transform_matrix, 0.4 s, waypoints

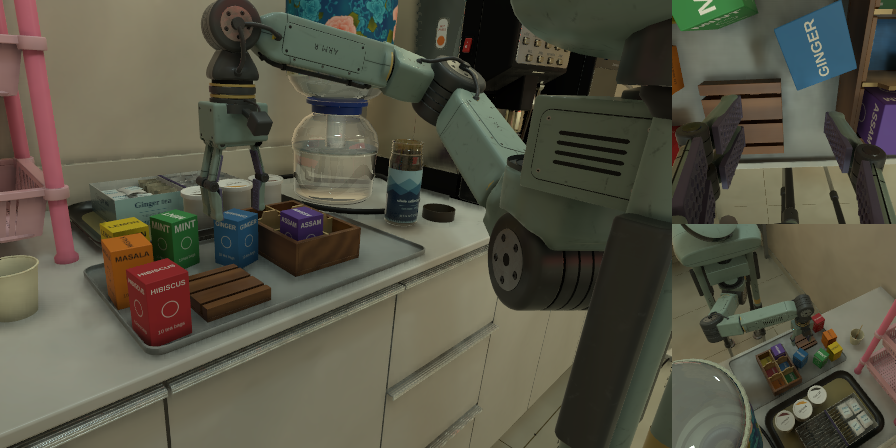R 610 207 126, -1 -1 -100, 8 -100 0, 63. Base. Camera 7 463 320, 76 -56 -33, -58 -81 5
matrix: 0.997 0.083 -0.007 0.610 0.083 -0.997 -0.006 0.207 -0.008 0.005 -1.000 0.126; gripper: 0.063
base: 0.000 0.000 0.000

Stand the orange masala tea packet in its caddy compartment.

matrix: 0.999 0.055 -0.003 0.618 0.055 -0.999 0.004 0.363 -0.002 -0.004 -1.000 0.122
